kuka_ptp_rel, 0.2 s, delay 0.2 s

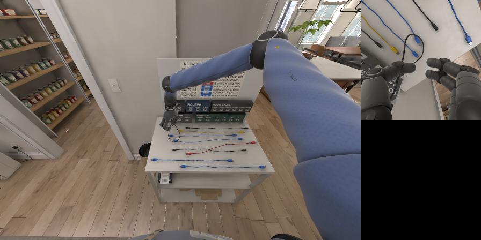R joints 104 11 -119 94 -58 9 38, 780 73 163, 5 7 -100, -71 71 1, 22, tips 0 -23 159, 15 21 160, -15 22 160. Torso joints 848. Base. Head 0 42. Camera 143 -3 810, 74 0 -67, 0 -100 0

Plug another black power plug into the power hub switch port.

PTP_REL {A1 -0.22, A2 -0.10, A3 -1.28, A4 1.77, A5 1.20, A6 -0.88, A7 -6.55}
GRIP(22.1)
